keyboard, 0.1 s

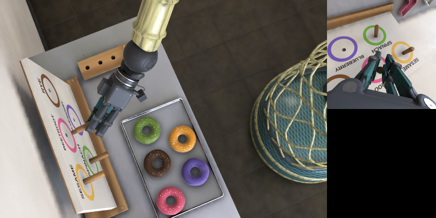R -176 1184 260, -52 54 -66, 16 -70 -70, 14. Camera 1428, 0 97 25, 100 0 0

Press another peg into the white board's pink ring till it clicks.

> a1 x14
